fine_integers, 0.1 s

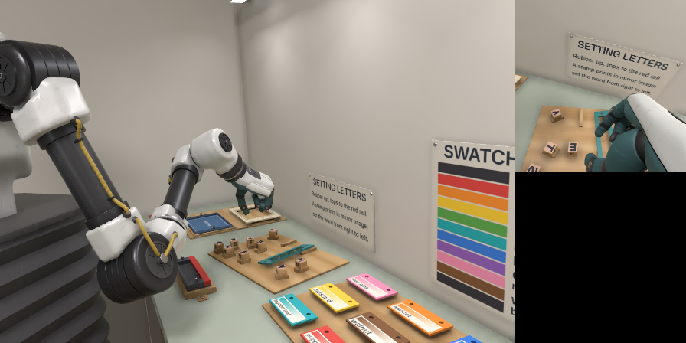R 443 -341 137, 32 24 -91, 59 -80 -1, 14, tips 16 24 124, 17 64 124, 6 44 74, -10 40 66, -21 39 59. Base. Camera -433 -726 409, 91 38 -18, 38 -92 -7
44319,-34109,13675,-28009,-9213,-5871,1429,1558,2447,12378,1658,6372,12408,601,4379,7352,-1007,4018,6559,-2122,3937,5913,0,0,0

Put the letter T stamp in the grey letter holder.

44551,-33981,13412,-28005,-9212,-5881,0,1550,3530,12099,1680,5627,12199,596,4383,7363,-1013,4030,6538,-2080,3930,5961,-22,9,0
